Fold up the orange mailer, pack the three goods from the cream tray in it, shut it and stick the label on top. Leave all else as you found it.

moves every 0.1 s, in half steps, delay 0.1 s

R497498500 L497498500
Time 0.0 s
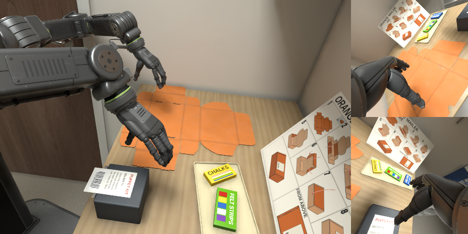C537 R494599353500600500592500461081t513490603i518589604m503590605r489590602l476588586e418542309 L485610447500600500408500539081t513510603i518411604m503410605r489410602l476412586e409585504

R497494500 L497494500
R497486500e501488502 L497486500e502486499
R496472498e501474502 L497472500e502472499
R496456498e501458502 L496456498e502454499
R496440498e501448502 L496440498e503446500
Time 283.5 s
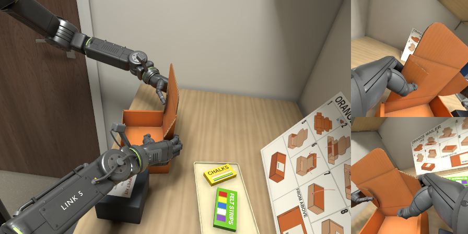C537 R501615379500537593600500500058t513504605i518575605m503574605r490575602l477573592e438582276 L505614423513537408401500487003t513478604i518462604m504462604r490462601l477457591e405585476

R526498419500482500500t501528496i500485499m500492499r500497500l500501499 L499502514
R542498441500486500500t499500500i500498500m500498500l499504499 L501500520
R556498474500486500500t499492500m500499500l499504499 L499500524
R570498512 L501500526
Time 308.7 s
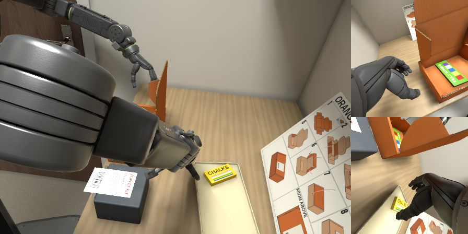C537 R528626369549586510481500598070t512498605i518581605m503580606r490581602l477581589e479536305 L479620456497591458400500507046t513490604i517432605m503431605r490431602l476430592e388562497

R577524555e511554603
R541512536
R512506514500500497500
hold
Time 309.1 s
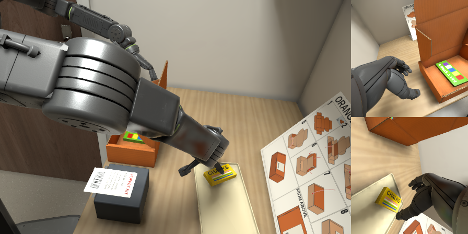C537 R541630378551585512478500598070t512498605i518581605m503580606r490581602l477581589e480542318 L479620457497591458400500507046t513490604i517432605m503431605r490431602l476430592e388562497

hold
hold
R505524493500496500500t500502500i500499500r500499500l500499500
R509548489500492500500t500509501i500496501m500499500e488564520
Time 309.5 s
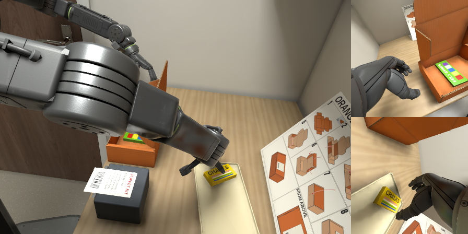C537 R541630378552585512478500598070t512498605i518581605m503580606r490581602l477581589e480543318 L479620456497591458400500507046t513490604i517432605m503431605r490431602l476430592e388562497

R510564487t500503500i500499500m500500499e482584525
R507566486499494498500t500509501i500496501m500498500e478588526
R503558487t500496499i500501499m500499499e478578526
R499550493m500499500e476570528
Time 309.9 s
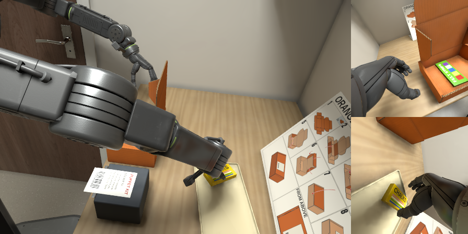C537 R543640377551585514474500597061t512505605i517578606m503579605r490580602l477578591e477556322 L479620456497591458400500507046t513490604i517432605m503431605r490431602l476430592e388562497

R496534495
R496518498500500500500t500498500i500501500
R497506497
hold
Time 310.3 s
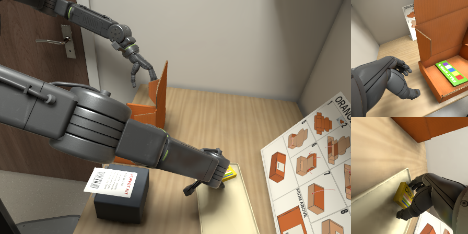C537 R543645376551585514474500596067t512499604i518579605m503579605r490580602l477578591e475561324 L479620456497591458400500507046t513490604i517432605m503431605r490431602l476430592e388562497

hold
hold
Rt500504500i500495500m500495500r500496500l500495501
hold
Rt500504500i500495500m500495500r500496500l499495501
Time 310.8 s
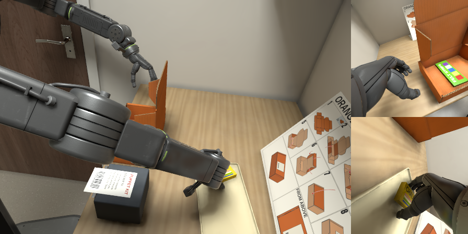C537 R543645376551585514474500596063t512501605i517578605m503577605r490578602l478574592e475561324 L479620456497591458400500507046t513490604i517432605m503431605r490431602l476430592e388562497

Rt500504500i500495500m500495500r500495500l499499499
Rt500504500i500495500m500495500l499501499
Rt500504500i500495500m500495500r500495500l499502498
Rt500504500i500495500m500495500r500495500
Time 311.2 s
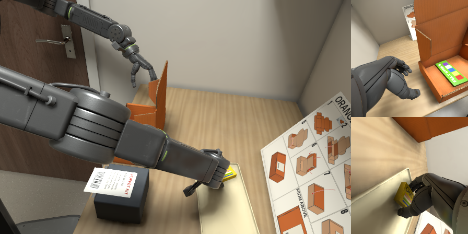C537 R543645376551585514474500596053t512506605i517572605m503571605r490573602l478569593e475561324 L479620456497591458400500507046t513490604i517432605m503431605r490431602l476430592e388562497

Rt500504500i500495500m500495500r500495500
Rt500504500i501495500m500495500r500495500l500498499
Rt500499500i501495500m500500499r500495500l500494500
Rt500499500i501495500m500501500r500495500l500494500
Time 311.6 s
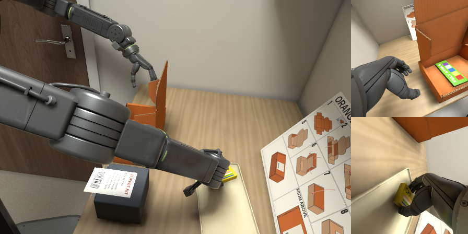C537 R543645376551585514474500596046t512508605i517568605m503567606r490567602l477569591e475561324 L479620456497591458400500507046t513490604i517432605m503431605r490431602l476430592e388562497

Ri500495500r500495500l500494500
Ri500495500r500495500l500494500
Ri500495500r500495500l500494500
Rt500505500i500498500m500498500r500499500l500501500
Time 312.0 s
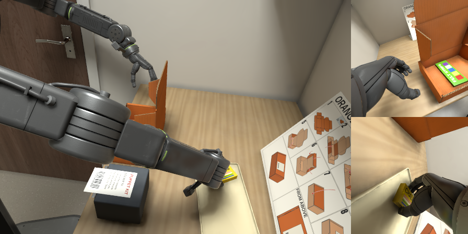C537 R543645376551585514474500596047t512507605i517564605m503568605r490561602l477561591e475561324 L479620456497591458400500507046t513490604i517432605m503431605r490431602l476430592e388562497

Rt501513499i500496499m500497499l500502500
Rt501520498i500492499m500495499
Ri500491498
Rt501519497i500487498m500493499r500498500l500498500
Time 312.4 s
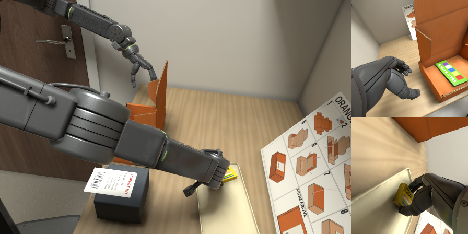C537 R543645376551585514474500596043t513511605i517564605m503567605r490561602l477562591e475561324 L479620456497591458400500507046t513490604i517432605m503431605r490431602l476430592e388562497

Rm500492499
hold
hold
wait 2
R497472497
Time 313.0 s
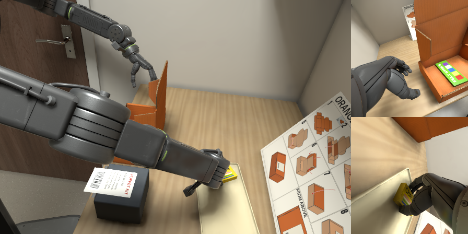C537 R543645376551585514474500596042t513511605i517564605m503566606r490559602l477560591e475561324 L479620456497591458400500507046t513490604i517432605m503431605r490431602l476430592e388562497

R493446495
R469420484t500516498i500489498m501494499
R436412470t500518497i500488497
R406414459500502503500i500487498
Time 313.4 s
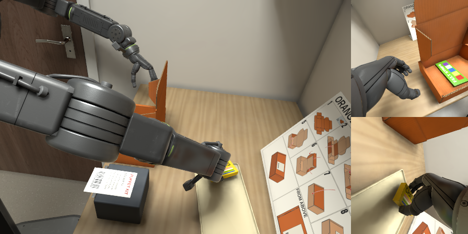C537 R540636375552585513474501597042t512510605i518564605m504566606r490559602l477560591e478550314 L479620457497591458400500507046t513490604i517432605m503431605r490431602l476430592e388562497

R391422453501506504500t501519497m500493498
R381436454501512510500i499488498
R373452455499518514500
R370462457497524518500
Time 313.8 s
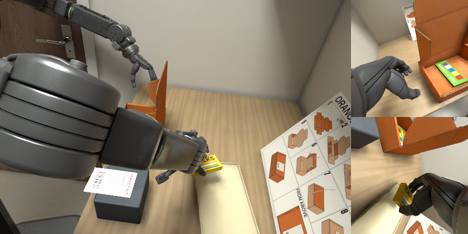C537 R522625367550586510479500598042t512510605i518564606m504566605r490559602l477560591e476535296 L479620456497591458400500507046t513490604i517432605m503431605r490431602l476430592e388562497

R369468458498526520500
R367472468498526520500
R365478482498524520500
R364486502500524518500
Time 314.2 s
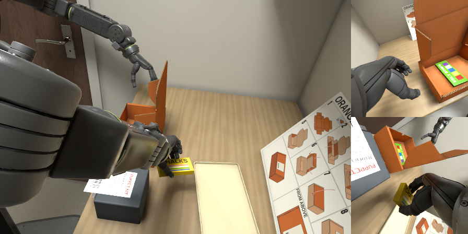C537 R501621362542591503493500600042t512510605i517564606m504566605r490559602l477560591e471529286 L479620456497591458400500507046t513490604i517432605m503431605r490431602l476430592e388562497

R363494520500522518500e482536469
R364498530500522518500e481568474
R365500535500522518500e483582483
R375500547500522516500
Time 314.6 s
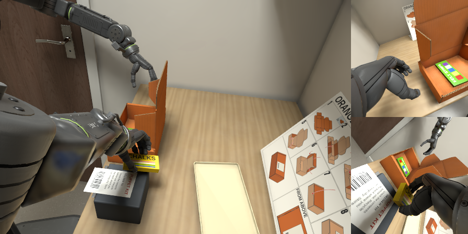C537 R480620365533594498506500600042t512510605i517564606m504566605r490559602l477560591e468537281 L479620456497591458400500507046t513490604i517432605m503431605r490431602l476430592e388562497

R391502565502524512500
R412504592502526506500
R433506613501528502500e541584627
R462506629499520493500e542568650
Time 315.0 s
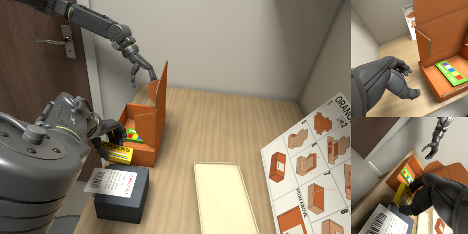C537 R465621378528596494520501598042t512510605i517564606m504566605r490559602l477560591e472550292 L479620456497591458400500507046t513490604i517432605m503431605r490431602l476430592e388562496

R484504636497512484500e535552661
R500504641498504478500e526530668
R505502634496502477500e516518659
R506502597e507506617
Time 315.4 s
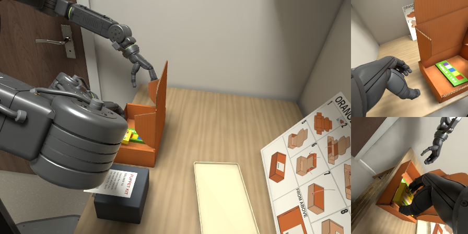C537 R463622399535593490525501597042t512510605i517564606m504566605r490559602l477560591e477557318 L479620456497591458400500507046t513490604i517432605m503431605r490431602l476430592e388562497

hold
hold
R500498503t502516498i500489498m500494499
R500498497502498499500t502513498i500491498m500495499
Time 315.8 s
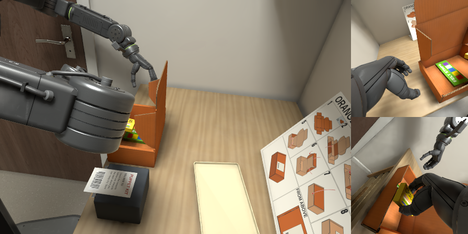C537 R464622406539591489526501597042t513510605i518564606m504566605r490559602l477560591e477557326 L479620456497591458400500507046t513490604i517432605m503431605r490431602l476430592e388562497

hold
Rt500513498
hold
R513502510499500496500
